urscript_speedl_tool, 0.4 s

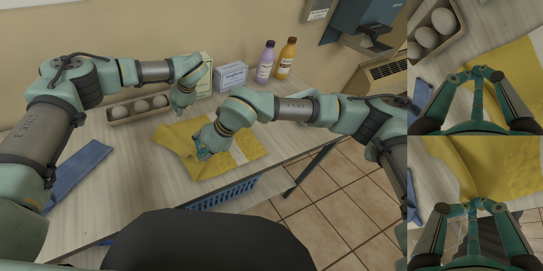R -5 488 332, -38 92 11, 74 37 -57, 0, tips 0 -7 140, 9 -4 145, -7 -3 146. L -98 489 544, -27 91 31, 90 12 42, 3, tips 0 2 146, -7 -7 143, -16 1 143. Base. Head 5 50. Camera 1452, 0 77 64, 100 0 0

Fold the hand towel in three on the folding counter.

speedl(in_tool([0.001, 0.001, 0.000, 0.00, 0.00, 0.00]), a=5) # right
rq_move(194) # right
set_thumb([0.000, 0.000, 0.000]) # right
set_index([0.000, 0.000, 0.000]) # right
set_middle([0.000, 0.000, 0.000]) # right
speedl(in_tool([-0.009, -0.042, 0.012, -0.04, -0.12, 0.00]), a=5) # left
rq_move(193) # left
set_thumb([0.000, 0.065, 0.007]) # left
set_index([0.055, -0.039, 0.005]) # left
set_middle([-0.037, -0.013, 0.003]) # left
set_base([0.000, 0.000, 0.000])
set_head([0.00, 0.00])
